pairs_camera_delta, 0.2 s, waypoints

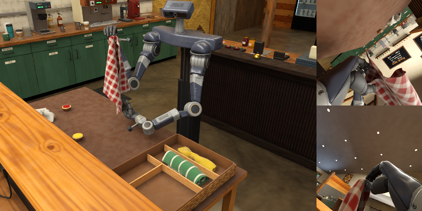R -262 -403 1649, 7 53 -84, 1 -85 -53, 0, tips 15 43 122, 20 57 125, 4 54 124, -13 50 122, -27 52 110. L -209 -14 1792, -40 -91 10, 49 -31 -82, 47, tips 15 -16 124, 21 -78 125, 4 -78 125, -13 -78 122, -27 -81 109. Base. Camera 964, 0 -90 -44

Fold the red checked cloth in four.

R: position x=+0 y=+0 z=+0 thumb thumb_x=+4 thumb_y=+22 thumb_z=-10 index index_x=+0 index_y=-15 index_z=-6 middle middle_x=+0 middle_y=-6 middle_z=-3 ring ring_x=+0 ring_y=+0 ring_z=+0 little little_x=+0 little_y=+0 little_z=+0 | L: position x=-7 y=-18 z=+7 rotation rx=-0.1 ry=+0.0 rz=-0.1 grip=-1 thumb thumb_x=+0 thumb_y=+0 thumb_z=+0 index index_x=+0 index_y=+1 index_z=+0 middle middle_x=+0 middle_y=+0 middle_z=+0 ring ring_x=+0 ring_y=+0 ring_z=+0 little little_x=+0 little_y=+0 little_z=+0 | base forward=+0 left=+0 turn_left=+0.0
